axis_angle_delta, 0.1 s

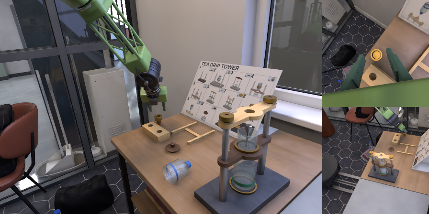R 1073 303 84, 35 41 -84, 76 -64 0, 54. Base. Camera 625 -454 445, 49 79 -37, 83 -55 -8

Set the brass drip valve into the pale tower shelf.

position: 0.0 0.1 0.0; rotation: 0.97 -0.23 -0.08 0.3
base: 0.0 0.0 0.0
